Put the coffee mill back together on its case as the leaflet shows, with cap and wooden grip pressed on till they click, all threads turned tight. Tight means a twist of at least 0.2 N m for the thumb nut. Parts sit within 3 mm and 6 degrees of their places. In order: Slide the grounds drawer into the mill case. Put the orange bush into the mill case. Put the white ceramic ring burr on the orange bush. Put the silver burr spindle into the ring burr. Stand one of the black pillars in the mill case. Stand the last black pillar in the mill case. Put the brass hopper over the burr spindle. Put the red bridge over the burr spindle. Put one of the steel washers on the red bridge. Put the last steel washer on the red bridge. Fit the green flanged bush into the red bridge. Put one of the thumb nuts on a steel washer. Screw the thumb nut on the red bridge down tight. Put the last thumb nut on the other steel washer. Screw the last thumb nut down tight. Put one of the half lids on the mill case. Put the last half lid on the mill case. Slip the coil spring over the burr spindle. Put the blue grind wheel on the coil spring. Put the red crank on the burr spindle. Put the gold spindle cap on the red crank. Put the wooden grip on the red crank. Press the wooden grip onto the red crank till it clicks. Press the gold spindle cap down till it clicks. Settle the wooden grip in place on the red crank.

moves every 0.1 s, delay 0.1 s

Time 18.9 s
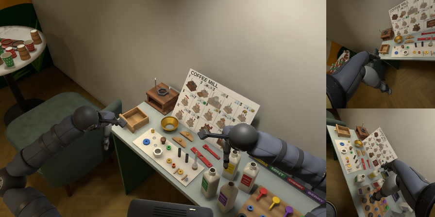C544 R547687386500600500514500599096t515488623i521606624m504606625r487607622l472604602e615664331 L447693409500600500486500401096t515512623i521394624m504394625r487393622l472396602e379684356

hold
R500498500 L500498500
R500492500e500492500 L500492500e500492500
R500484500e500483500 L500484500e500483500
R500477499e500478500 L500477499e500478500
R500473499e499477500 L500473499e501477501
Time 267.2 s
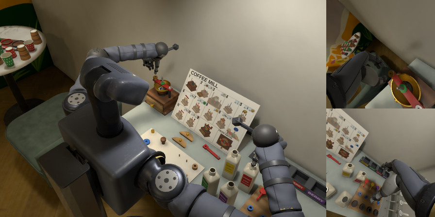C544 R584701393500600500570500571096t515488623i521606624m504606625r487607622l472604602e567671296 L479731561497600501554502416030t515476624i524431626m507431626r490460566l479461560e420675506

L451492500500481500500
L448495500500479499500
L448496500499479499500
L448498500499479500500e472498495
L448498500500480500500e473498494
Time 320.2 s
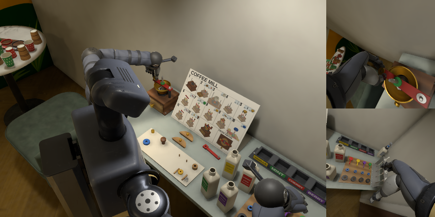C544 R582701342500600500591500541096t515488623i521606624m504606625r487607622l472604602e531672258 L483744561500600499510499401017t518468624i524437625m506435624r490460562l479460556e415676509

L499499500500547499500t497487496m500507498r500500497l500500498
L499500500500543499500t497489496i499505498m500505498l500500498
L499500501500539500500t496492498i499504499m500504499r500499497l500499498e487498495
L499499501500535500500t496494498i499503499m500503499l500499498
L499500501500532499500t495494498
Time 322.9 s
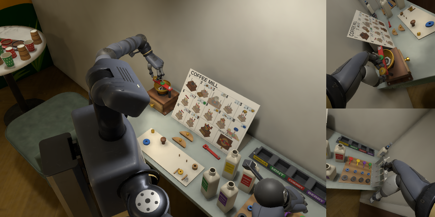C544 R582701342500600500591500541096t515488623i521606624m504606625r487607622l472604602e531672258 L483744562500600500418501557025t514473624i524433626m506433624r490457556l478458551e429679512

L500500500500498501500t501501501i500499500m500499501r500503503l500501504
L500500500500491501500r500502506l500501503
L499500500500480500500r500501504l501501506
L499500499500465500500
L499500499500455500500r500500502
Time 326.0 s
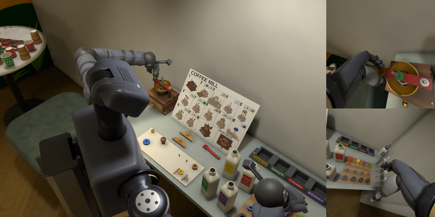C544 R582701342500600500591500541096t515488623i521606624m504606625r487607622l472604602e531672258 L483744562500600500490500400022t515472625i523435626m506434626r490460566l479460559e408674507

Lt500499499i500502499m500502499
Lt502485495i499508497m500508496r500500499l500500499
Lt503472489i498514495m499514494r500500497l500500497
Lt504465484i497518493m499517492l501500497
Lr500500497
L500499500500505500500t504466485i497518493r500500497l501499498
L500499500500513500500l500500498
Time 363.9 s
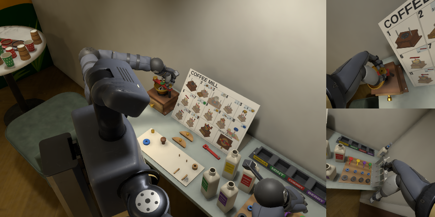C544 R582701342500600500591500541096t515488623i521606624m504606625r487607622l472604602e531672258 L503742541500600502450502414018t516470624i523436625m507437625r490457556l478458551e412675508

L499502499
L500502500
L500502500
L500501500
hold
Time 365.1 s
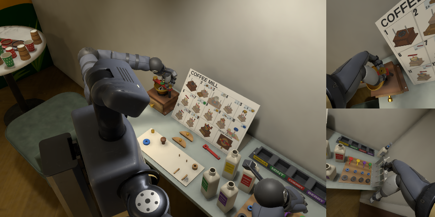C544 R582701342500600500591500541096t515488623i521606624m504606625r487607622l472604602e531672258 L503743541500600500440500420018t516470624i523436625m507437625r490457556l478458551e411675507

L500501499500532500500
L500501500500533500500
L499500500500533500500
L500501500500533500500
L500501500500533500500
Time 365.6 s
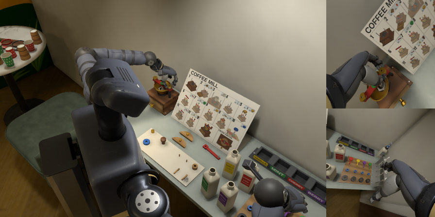C544 R582701342500600500591500541096t515488623i521606624m504606625r487607622l472604602e531672258 L503743542500600500406500466018t516469624i523436625m507437625r490457556l478458551e408674507

L499500500500536500500
L499501500500540500500
Re500501500 L500501500500543500500e530506509
L500500500500547500500
L499500500500550500500
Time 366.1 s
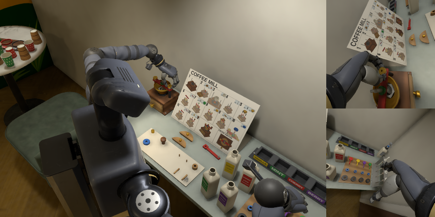C544 R582701342500600500591500541096t515488623i521606624m504606625r487607622l472604602e531672258 L503743542500600500406500533018t516469624i523436625m507437625r490457556l478458551e418677510

L499501500500551500500e553507507
L499500500501552501500
L499500501501552501500
L499500501500543501500
L499500501500524501500
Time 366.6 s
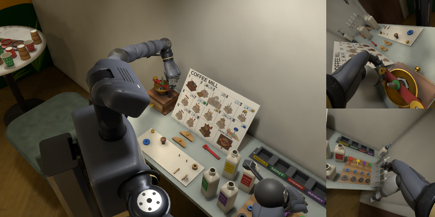C544 R582701342500600500591500541096t515488623i521606624m504606625r487607622l472604602e531672258 L504743541501600500471500596018t516469624i523436625m507437625r490457556l478458551e446680513

hold
hold
hold
Lt501491498i500504499m499506498
Lt500499500i500501500m500501500
Lt500501500i500499500m500499500
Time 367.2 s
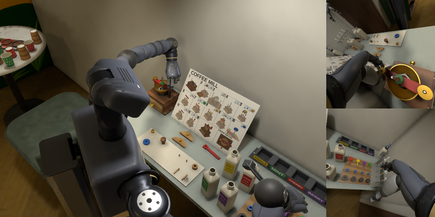C544 R582701342500600500591500541096t515488623i521606624m504606625r487607622l472604602e531672258 L504743541500600500492500600018t515469624i523436625m507437625r490457556l478458551e453681512

Lt500502500i500497500m501497500
Lt500503500i500497500m500497500
hold
Li499500500
hold
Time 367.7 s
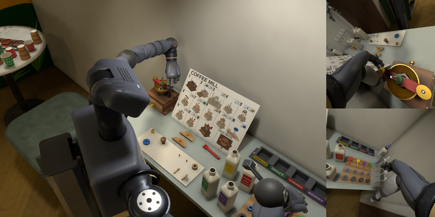C544 R582701342500600500591500541096t515488623i521606624m504606625r487607622l472604602e531672258 L503743542500600500492500600026t515473624i524432625m506433626r490457556l478458551e453681512

L500500499500497500500i500501500m501500499
L500500500500490500500
L500500500500479499500
L499500500500463499500e458495504
L499500500500450500500
L499500499500445500500
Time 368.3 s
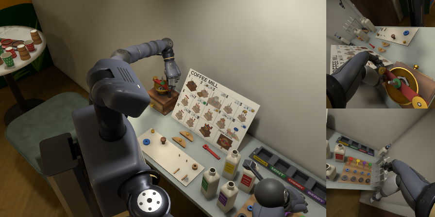C544 R582701342500600500591500541096t515488623i521606624m504606625r487607622l472604602e531672258 L503744542500600500461500592026t515474624i524433625m507432625r490457556l478458551e443680513

L499499499500445499500
L500499499500447499500
L500499499500451499500m499501501
L500500499500458499500
L500500499500464499500m500501500
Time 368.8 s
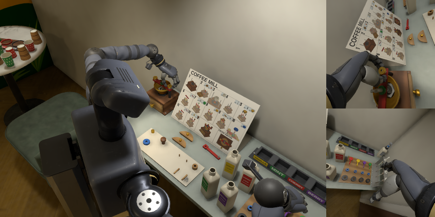C544 R582701342500600500591500541096t515488623i521606624m504606625r487607622l472604602e531673258 L503744542499600500402499520026t515474624i524433626m507432625r490457556l478458551e416676509

L501500499500466499500
L501499499500467500500m500499500r500501501l500500501
L500499499500467500500l500501501
L500500499500468500500r500501502
L501500500500466500500t500501500i500499500r500501504l501502505
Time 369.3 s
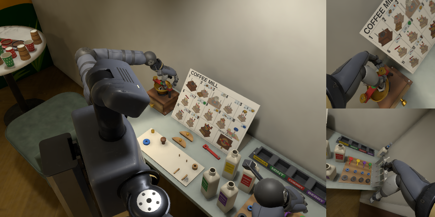C544 R582701342500600500591500541096t515488623i521606624m504606625r487607622l472604602e531672258 L503744541499600500409499458026t515474624i524433625m507432625r490458556l478458551e408674506

L501500501500462500500
L501500501500460500500
L501500501500455500500r500500502l500500503
L501500501500449500500r500500502l500500502e534506511
L501500501500446500500
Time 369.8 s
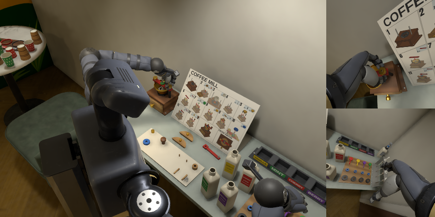C544 R582701342500600500591500541096t515488623i521606624m504606625r487607622l472604602e531673258 L503744541500600499458499409028t515474624i524432625m507432625r490459561l478460556e414676509

L501500501500445501500r500500502l500500502e549505510
L500501500500444501500r500500502
L501498501500445501500r500500502l501500501
L500500499499461501500
L500501499499483501500r500501501
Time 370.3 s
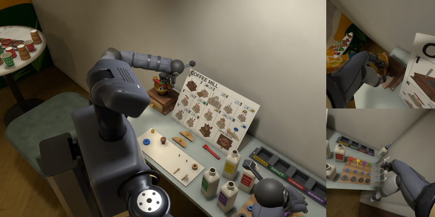C544 R582701342500600500591500541096t515488623i521606624m504606625r487607622l472604602e531672258 L504743542501600500554500416027t515474624i524432625m507432625r490459564l478460559e438679513

L498500500500496501500r500501501
Ll500501501
Lt500499500i500502500m500502500r500501501
L501501500500501500500t500498500
L501501500500504500500t500491498i500505499m499505498r500500499l500500498
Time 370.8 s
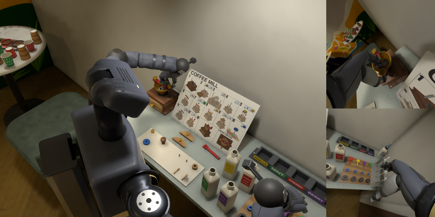C544 R582701342500600500591500541096t515488623i521606624m504606625r487607622l472604602e531672258 L503743541500600500566500425027t515474624i524432625m507432625r490460566l479461560e442680513

L500500500500512500500t501482495i499509498m499508497r500500497l501500497
L499499500500521500500t502475491i498512496m499512495
L498499500500533500500t502477492r500500497l501499497
L498499500500545500500i499509497m500510496r500500497
L498499500500552500500t500479493m500509497l501500497
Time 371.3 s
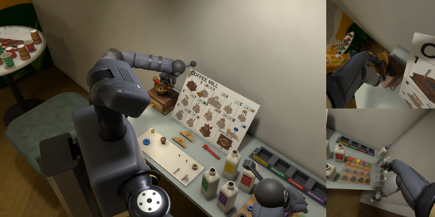C544 R582701342500600500591500541096t515488623i521606624m504606625r487607622l472604602e531672258 L504744541500600500541500409018t516470623i523437624m506437624r490460563l479461557e435679513

L499499500500554499500t500481494i499508498m500508497r500500497l500500498
L499499500500553499500t499483495i499507498m500507498l500500498
L499499500500552499500t498486496i499505499m500506498r500499497l500499498
L499500501500547499500t498489497m500505498l500499498
L499500501500540499500t497491497i499504498m500504498
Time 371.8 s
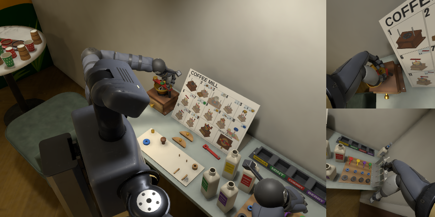C544 R582701342500600500591500541096t515488623i521606624m504606625r487607622l472604602e531672258 L503744541499600500449499414018t517469624i524437625m506436625r490460559l479460553e413675508

L499500501500536500500t497492498i499504499r499499499l500499499
L499500501500534500500t497494498i500503499m500504499
L499499502500533499500t498492497i500504499m500505498l500499499
L499500502500533499500t498490497i499505499r500499499
L500500502500533499500t498489497i499506499m500507498
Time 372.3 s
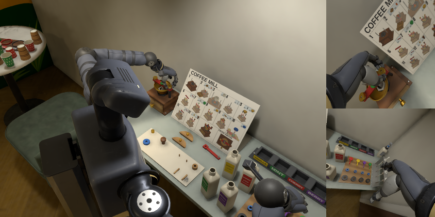C544 R582701342500600500591500541096t515488623i521606624m504606625r487607622l472604602e531672258 L503744541499600500406499465019t516470624i524436625m506435625r490459557l478459551e408674507

L500500502500536500500t499487496i499508498m500508497r500498499
L500499502500539500500
L500500502499543500500t498488497i499507498m500507498e530505510
L500500502499548500500t498489497i499506498
L501499502500552500500t498490497m500506498
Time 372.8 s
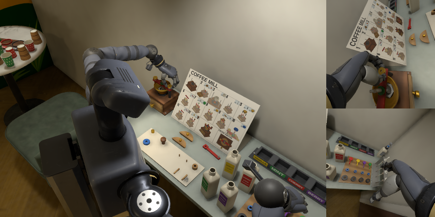C544 R582701342500600500591500541096t515488623i521606624m504606625r487607622l472604602e531672258 L503744541499600500405499532018t516469624i524437625m506436625r490457556l478458551e418677510

L501500502500554500500t498491498i499505499m500506498e558508507
L501500502499554500500t498493498m500505498
L501499502500554500500i499504499m501504499
L501499501500542500500t497495499i499504499
L501499500499521501500t497496499m500504499
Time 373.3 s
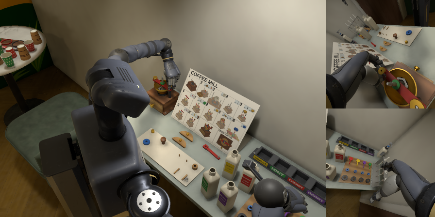C544 R582701342500600500591500541096t515488623i521606624m504606625r487607622l472604602e531672258 L503744542501600500473500596019t516469624i524436626m506435625r490457556l478458551e447681513

Lt498497499i499503499r500500501l500500501
Lm500503499r500501501
Lt499498499r500501502l501501502
L500500501500496500500t499499500i500501500m500501500r500500501l501500500
L500500501500489500500t500499500i501500500m499500500r500499499l500500499
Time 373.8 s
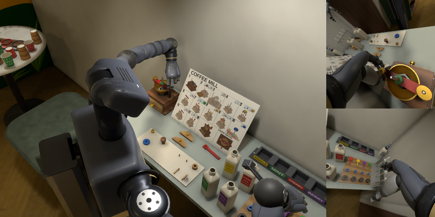C544 R582701342500600500591500541096t515488623i521606624m504606625r487607622l472604602e531672258 L503744541500600499492501600020t514470624i524436625m507435626r490458557l478459552e453681512

L499500500501475500500t500501500i500499500m500499500e471494504
L500501500501459500500t500503500i500497500m500498500
L499500500500449499500t500503500i499497500m500497500
L499499499500445499500
L499499499500445499500
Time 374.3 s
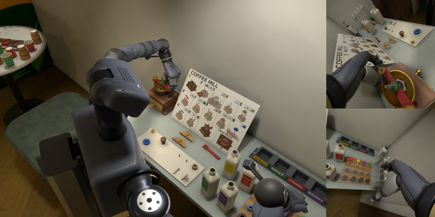C544 R582701342500600500591500541096t515488623i521606624m504606625r487607622l472604602e531672258 L503744542499600501441499581025t514473624i524432626m506432626r490457556l478459551e436679513

L500499499500447499500r500501501l500500501
L500499498500452499500t501501500r500500503l500500503
L500500498500459499500m500500499r500502505l501501503
L500500499500464499500r500501504l501503504
L501500499499466499500r500500503l501502504
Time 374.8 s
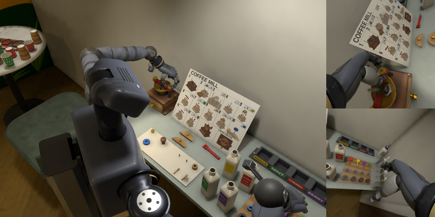C544 R582701342500600500591500541096t515488623i521606624m504606625r487607622l472604602e531672258 L503744541499600500400499503028t515474624i524431626m506431626r490458559l478459553e412675508

L501499499499467499500r500500502l500500503
L500500499500468500500r500500502l500499503
L501500500500468500500r500500502l500500502
L501499501500465500500r500500502
L501499501500462500500l501500501
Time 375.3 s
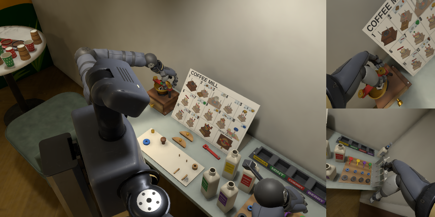C544 R582701342500600500591500541096t515488623i521606624m504606625r487607622l472604602e531672258 L503744541500600499416499446028t515474624i524431626m506431625r490458563l478461558e408674507

L501500500500459500500r500501501
L501500500500454500500
Re500501500 L501500501500448500500r500501501e537507511
L501500501500445501500
L501499501500445501500
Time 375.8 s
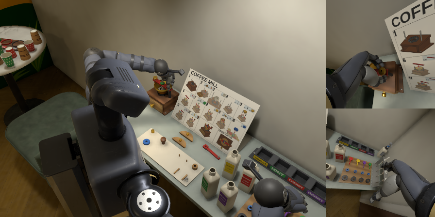C544 R582701342500600500591500541096t515488623i521606624m504606625r487607622l472604602e531672258 L503744541501600499481499402028t515474624i524431626m506431625r490459565l479461559e419677510

L500501500500445501500e550507506
Re499498500 L500501500500447501500
L500499500500465501500
L499500500499486501500
hold
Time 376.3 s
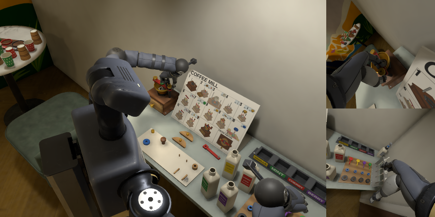C544 R582701342500600500591500541096t515488623i521606624m504606625r487607622l472604602e531672258 L504744541501600500564500424028t515474624i524431626m506431625r490460566l479461559e441679513

hold
L500500499500500500500
hold
hold
L500500500500502500500t500498500i500504499m500503500
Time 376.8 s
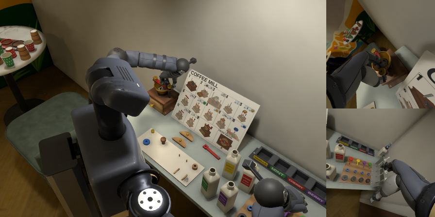C544 R582701342500600500591500541096t515488623i521606624m504606625r487607622l472604602e531672258 L504744541500600500567500425028t515474624i524431626m506431625r490460566l479461559e442679513

L500500501500505500500t500496500i500505500m500504500
L499500500500514500500m500504500
L499500500500525500500t501495499i500502499m500501499
L499500500500538500500t501488497i499504498m500504498r500500498l500500498
L499500500500548500500t501485496i499506498m500505498r500500497
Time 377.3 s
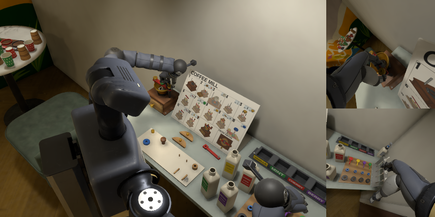C544 R582701342500600500591500541096t515488623i521606624m504606625r487607622l472604602e531672258 L504744541500600500550500413021t515472624i524436625m506435625r490460566l479461559e437679513

L498499500500552500500t500482494i499507498m500508497l501500497
L498499500500553499500t500481493i499508498m500508497r500500497
L498499501500552499500t499481494i499509498m500510497r500500497l501500498
L498499501500551499500t498483495i499508498m500509497l500500498
L499499501500545499500t497485495r500500497l500500498
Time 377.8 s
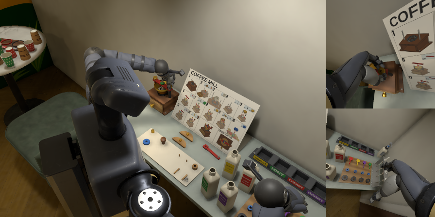C544 R582701342500600500591500541096t515488623i521606624m504606625r487607622l472604602e531672258 L504744541500600499460499408017t518469624i524437625m506435624r490460561l480461556e415675509

L499500501500538499500t497487496i499506498m500506498l500500498
L499500502500535500500t496491498i499503499m500504499r500499497l500500498
L499499502500534500500t497493498l500499498
L499500502500533499500t497494498i499502499m500503499
L499500503500532499500t497495498r499499499l500499499
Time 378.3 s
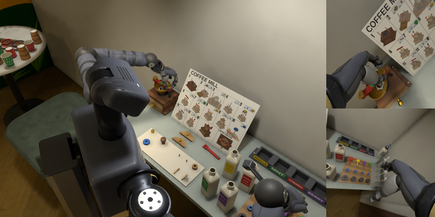C544 R582701342500600500591500541096t515488623i521606624m504606625r487607622l472604602e531672258 L503744541499600500409499458019t516469624i524437625m506435625r491459558l479460553e409673507

L499500503500533500500i500502500l500499499
L500500503499535500500t497493498i499504499m500505498r499499499
L500499503499538499500t497489497i499506499m500506498r500499499
L500499503499543499500e531505510
L501500503500549500500t497490497
